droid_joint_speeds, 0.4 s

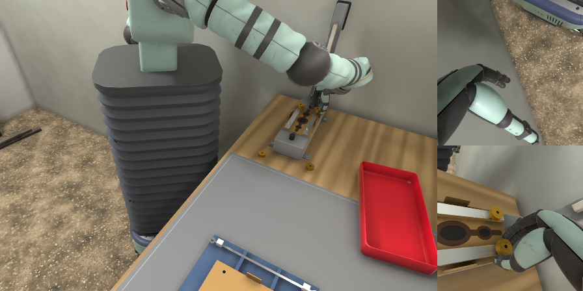R joints 59 41 -69 67 128 -67 -56, 498 -136 840, -1 -1 -100, -9 100 -1, 26, tips 13 20 104, 20 58 105, 5 58 105. L joints -28 10 0 51 0 -30 0, -102 383 500, -68 30 -67, -70 0 71, 81, tips 13 10 103, 18 -89 104, 3 -89 105. Torso joints 310. Base. Camera -2 -906 1366, 15 75 -64, 98 -17 3

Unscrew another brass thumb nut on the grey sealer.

[0.10, 0.38, -0.52, 0.87, -1.99, 1.26, 2.79, 0.65, 0.000, 0.000, 0.000, 0.000, 0.000, 0.000, 0.000, 0.003, 0.000, 0.00, 0.00, 0.00, 0.01, 0.00, -0.01, 0.00, 0.00, 0.000, 0.000, 0.000, 0.000, 0.000, 0.000, 0.000, 0.000, 0.000, -0.001, 0.000, 0.000, 0.000]
